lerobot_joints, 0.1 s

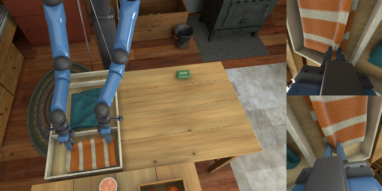R joints 0 41 50 1 -69 -93, 748 -207 42, 38 2 -93, 93 5 38, 20. L joints -20 46 41 -9 -67 -65, 727 12 41, 37 2 -93, -93 -4 -37, 19. Torso joints 667. Base. Camera 1114 176 1107, -53 5 -85, 10 100 0
{"right_j1.pos": -0.4, "right_j2.pos": 41.0, "right_j3.pos": 49.9, "right_j4.pos": 1.1, "right_j5.pos": -68.8, "right_j6.pos": -92.7, "right_grip.pos": 21, "left_j1.pos": -20.3, "left_j2.pos": 45.7, "left_j3.pos": 41.0, "left_j4.pos": -9.4, "left_j5.pos": -66.7, "left_j6.pos": -64.9, "left_grip.pos": 20, "t1.pos": 666.5, "forward.pos": 0.0, "left.pos": 0.0, "turn_left.pos": 0.0}

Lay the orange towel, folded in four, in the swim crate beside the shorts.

{"right_j1.pos": -0.4, "right_j2.pos": 40.3, "right_j3.pos": 51.5, "right_j4.pos": 1.1, "right_j5.pos": -69.7, "right_j6.pos": -92.7, "right_grip.pos": 38, "left_j1.pos": -20.4, "left_j2.pos": 45.2, "left_j3.pos": 42.1, "left_j4.pos": -9.4, "left_j5.pos": -67.3, "left_j6.pos": -64.8, "left_grip.pos": 27, "t1.pos": 666.6, "forward.pos": 0.0, "left.pos": 0.0, "turn_left.pos": 0.0}
